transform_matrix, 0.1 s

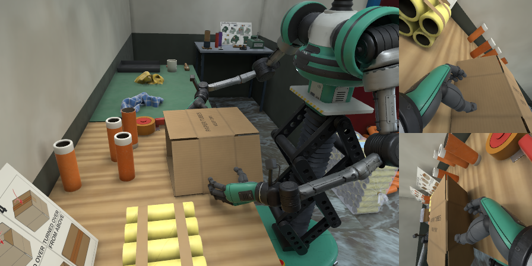R 457 -136 121, -23 97 -1, 82 18 -55, 70, tips 15 6 125, 21 91 126, 4 92 125, -12 95 122, -27 94 107. L 426 241 81, 16 -97 -17, -94 -20 28, 75, tips 15 -3 125, 21 -93 125, 4 -93 126, -13 -94 122, -28 -95 107. Base. Camera 619 915 599, -14 -87 -47, -99 14 4
right matrix: 0.531 0.816 -0.228 0.457 0.134 0.185 0.974 -0.136 0.837 -0.548 -0.012 0.121; gripper: 0.070; thumb: 0.015 0.006 0.125; index: 0.021 0.091 0.126; middle: 0.004 0.092 0.125; ring: -0.012 0.095 0.122; little: -0.027 0.094 0.107
left matrix: 0.309 -0.937 0.160 0.426 -0.118 -0.205 -0.972 0.241 0.944 0.281 -0.174 0.081; gripper: 0.075; thumb: 0.015 -0.003 0.125; index: 0.021 -0.093 0.125; middle: 0.004 -0.093 0.126; ring: -0.013 -0.094 0.122; little: -0.028 -0.095 0.107
base: 0.000 0.000 0.000

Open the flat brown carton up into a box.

right matrix: 0.253 0.947 -0.198 0.451 0.125 0.171 0.977 -0.128 0.959 -0.272 -0.075 0.121; gripper: 0.077; thumb: 0.015 0.000 0.124; index: 0.021 0.093 0.125; middle: 0.004 0.093 0.125; ring: -0.012 0.094 0.122; little: -0.027 0.095 0.107
left matrix: 0.157 -0.974 0.166 0.422 -0.202 -0.196 -0.960 0.234 0.967 0.117 -0.227 0.066; gripper: 0.078; thumb: 0.015 0.000 0.125; index: 0.021 -0.094 0.125; middle: 0.004 -0.094 0.126; ring: -0.013 -0.095 0.122; little: -0.027 -0.093 0.108
